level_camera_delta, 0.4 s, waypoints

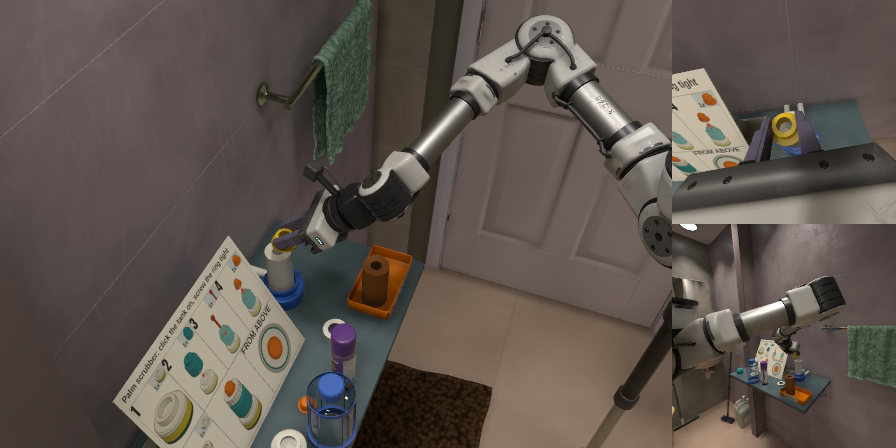R -91 856 801, -74 63 22, 28 0 96, 31. Camera 1037, 0 72 70, 100 0 0

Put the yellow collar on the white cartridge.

R486512511500496500495
